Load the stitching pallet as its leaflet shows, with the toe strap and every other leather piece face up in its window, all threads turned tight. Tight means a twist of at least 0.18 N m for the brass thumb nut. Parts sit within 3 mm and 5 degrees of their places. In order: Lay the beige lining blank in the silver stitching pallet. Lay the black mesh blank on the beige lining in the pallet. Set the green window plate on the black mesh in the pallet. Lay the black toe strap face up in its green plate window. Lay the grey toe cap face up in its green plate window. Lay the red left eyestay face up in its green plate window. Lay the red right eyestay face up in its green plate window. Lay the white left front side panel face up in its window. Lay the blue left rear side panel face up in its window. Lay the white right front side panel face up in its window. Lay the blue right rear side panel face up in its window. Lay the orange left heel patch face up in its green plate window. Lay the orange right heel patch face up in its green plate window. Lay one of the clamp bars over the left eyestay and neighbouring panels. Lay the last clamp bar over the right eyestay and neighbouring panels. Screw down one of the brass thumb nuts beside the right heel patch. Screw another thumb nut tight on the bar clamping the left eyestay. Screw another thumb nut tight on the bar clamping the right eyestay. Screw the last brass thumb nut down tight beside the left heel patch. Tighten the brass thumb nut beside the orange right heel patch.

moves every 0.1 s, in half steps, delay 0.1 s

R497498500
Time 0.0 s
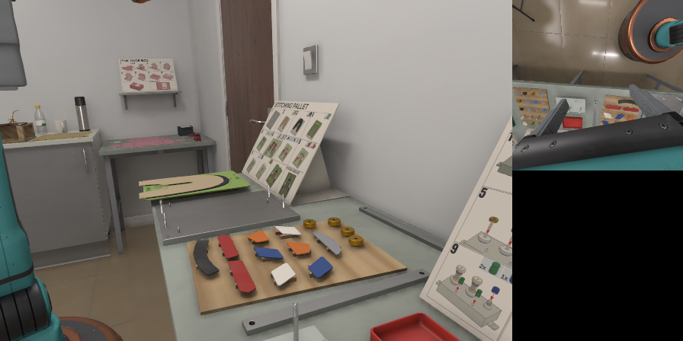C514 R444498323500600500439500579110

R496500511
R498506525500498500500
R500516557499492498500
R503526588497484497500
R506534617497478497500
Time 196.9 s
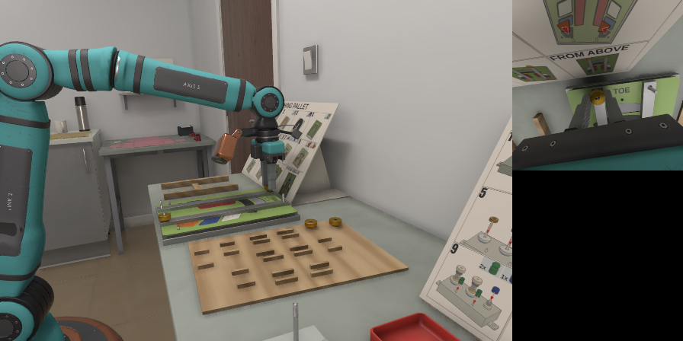C514 R506568472501600500542500409026

hold
R496496501500454500510
R496496501500410500506
R496496501500374500500
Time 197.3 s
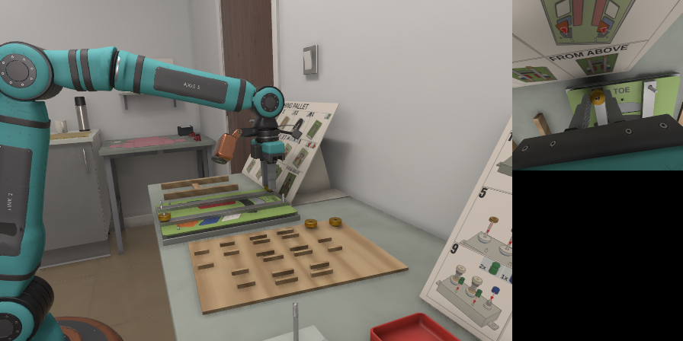C514 R506568472501600500545500411026

R498498501500362500500
R500498500500358500500
R497498500499358498500
R497498500499358498500
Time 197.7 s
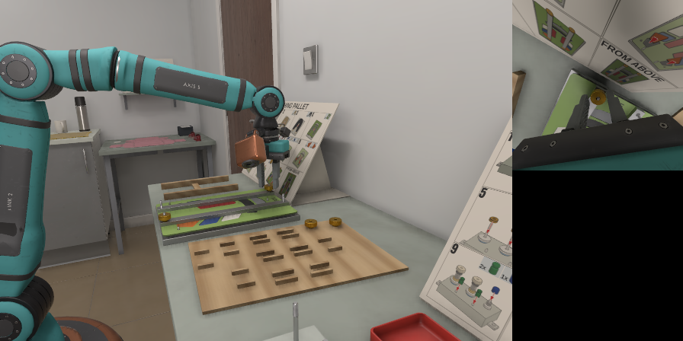C514 R506568472500600501593501464032

R497496500499358498500
R497496500500358500500
R497496500500366500500
R497498500502402499500
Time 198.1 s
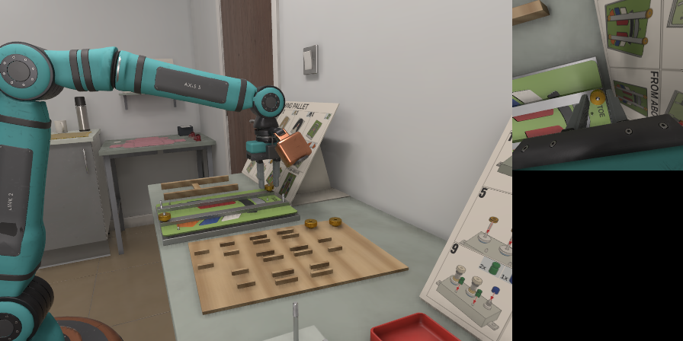C514 R506568472499600500590501543032

hold
hold
hold
hold
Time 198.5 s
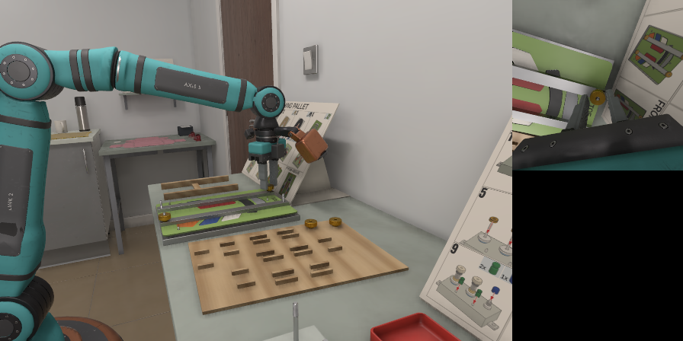C514 R506568472499600500564500577032

hold
R498496501500544500489
R498496501500590500500
R498496501500624500500
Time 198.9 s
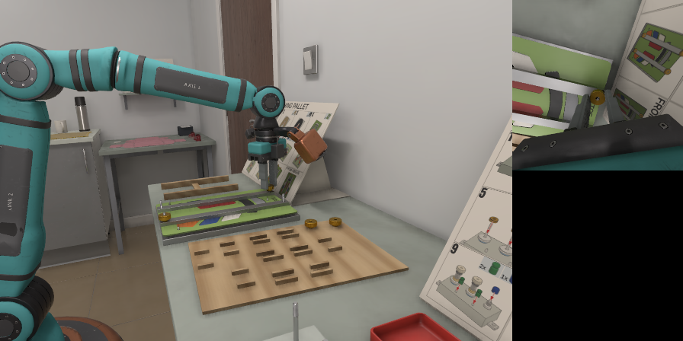C514 R506568472500600501572500569026

R498498501500638500500
R498498501498642501500
R497498500498642501500
R497498500498642501500
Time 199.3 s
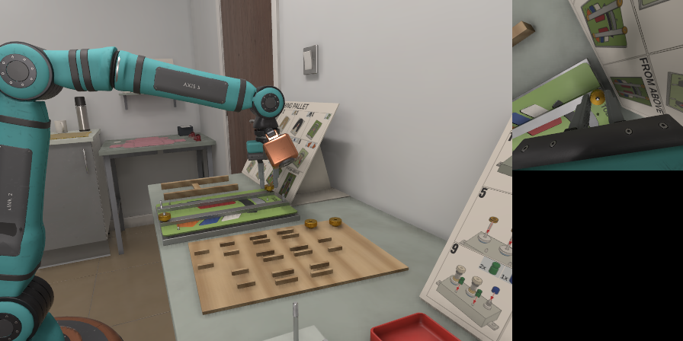C514 R506568472500600501600500499026

R497498500500642500500
R497498500500642500500
R496498501500634500500
R496498501501598502500
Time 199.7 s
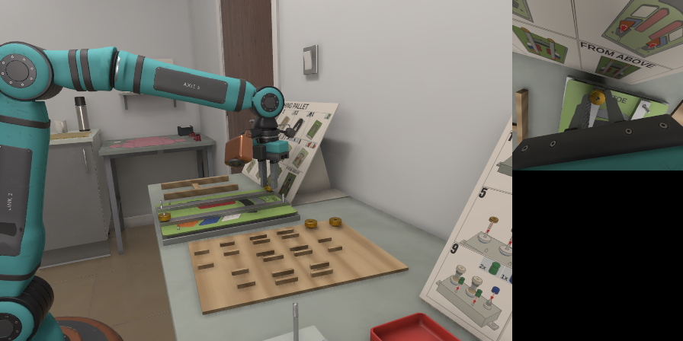C514 R506568472501600500569500428026

hold
hold
hold
hold
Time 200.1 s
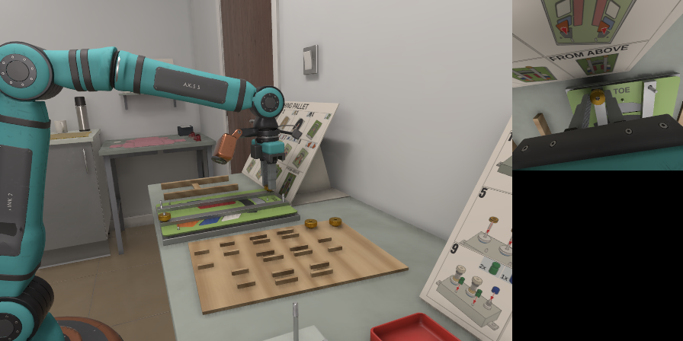C514 R506568472500600500542500409026

R496498501500500500500
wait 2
R496498501500454500510
R496498501500410500506
R498496501500374500500
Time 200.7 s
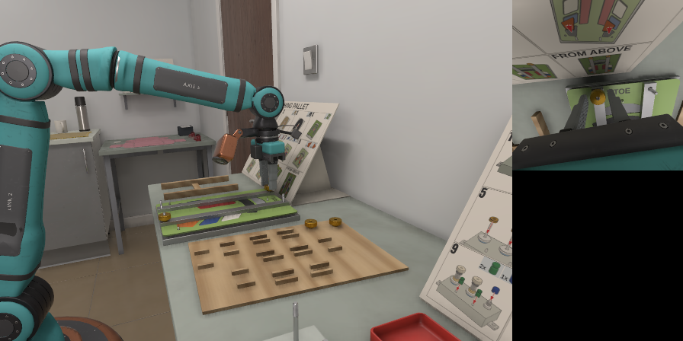C514 R505568472501600500551500414035

R498496501500362500500
R498496501500358500500
R497498500500358500500
R497498500499358498500
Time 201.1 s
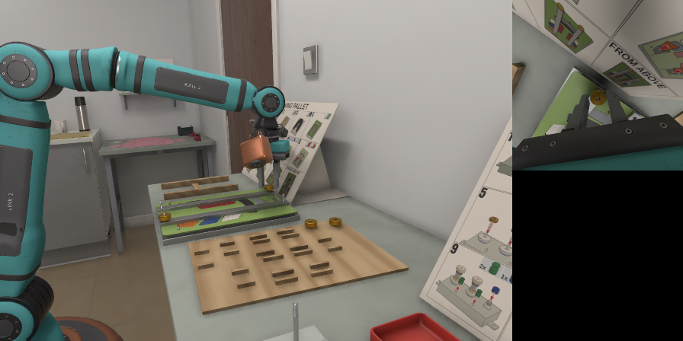C514 R506568472500600501597501474032

R497498500499358498500
R497496500500358497500
R497496500502366499500
R497496500502404499500
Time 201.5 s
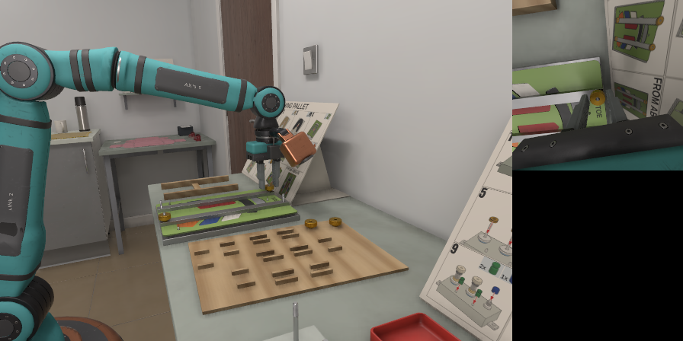C514 R506568472499600500585500552032

R497496500500446500500
hold
hold
hold
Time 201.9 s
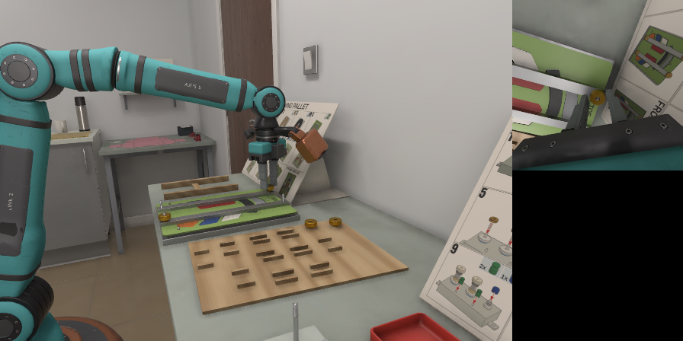C514 R505568472499600500564500577032

hold
R498498501499546498489
R498498501499590498500
R498498501500626500500
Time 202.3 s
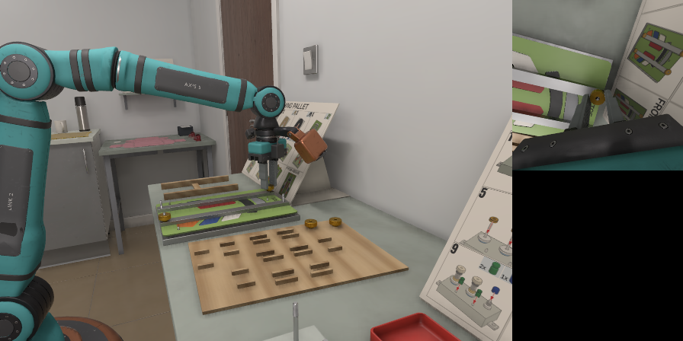C514 R506568472499600500572500569026

R498498501500638500500
R497498500500642500500
R497498500500642500500
R497498500500642500500
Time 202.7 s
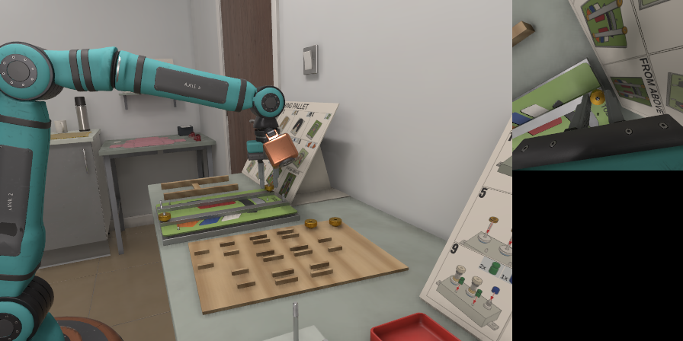C514 R506568472500600500600500499026

R497498500500642500500
R497498500500642500500
R497498500500636500500
R497498500500598500500
